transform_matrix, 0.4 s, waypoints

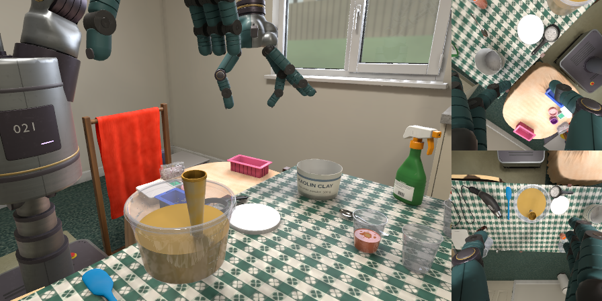R 751 63 1208, 0 0 -100, 0 100 0, 202, tips 0 -119 232, 37 116 235, 0 116 235, -37 116 235. L 607 480 1049, 11 -8 -99, -75 -66 -3, 99, tips 0 74 232, 37 -162 208, 0 -54 235, -37 -162 208. Camera 1170 -269 1195, -64 70 -31, 74 67 -2
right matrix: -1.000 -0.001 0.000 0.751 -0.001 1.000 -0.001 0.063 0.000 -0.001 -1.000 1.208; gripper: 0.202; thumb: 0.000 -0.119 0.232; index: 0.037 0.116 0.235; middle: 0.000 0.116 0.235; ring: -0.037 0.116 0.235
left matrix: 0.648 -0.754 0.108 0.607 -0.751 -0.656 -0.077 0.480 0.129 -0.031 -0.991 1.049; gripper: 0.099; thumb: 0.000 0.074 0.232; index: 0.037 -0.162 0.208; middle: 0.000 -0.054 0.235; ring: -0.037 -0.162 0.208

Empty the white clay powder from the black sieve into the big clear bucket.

left matrix: 0.455 -0.881 0.127 0.620 -0.872 -0.470 -0.138 0.438 0.181 -0.048 -0.982 0.989; gripper: 0.064; thumb: 0.000 0.056 0.232; index: 0.037 -0.164 0.207; middle: 0.000 -0.033 0.211; ring: -0.037 -0.164 0.207
